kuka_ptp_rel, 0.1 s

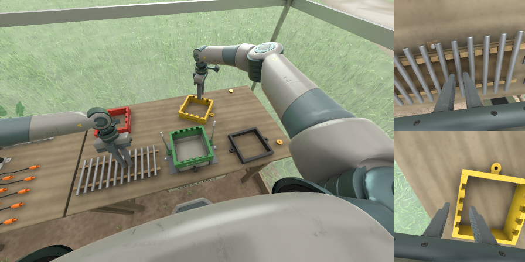R joints 87 18 -110 49 -78 72 -27, 790 -213 73, 0 0 -100, -83 56 0, 46. L joints 83 48 -110 114 -85 77 -116, 431 252 40, -35 -1 -94, 1 -100 1, 19. Torso joints 764. Base. Camera 126 -17 657, 55 -14 -82, -25 -97 0

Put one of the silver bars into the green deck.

R: PTP_REL {A1 0.01, A2 0.03, A3 0.00, A4 0.06, A5 -0.01, A6 -0.01, A7 0.03}
L: PTP_REL {A1 -0.06, A2 0.04, A3 0.00, A4 0.08, A5 -0.09, A6 -0.03, A7 0.07}
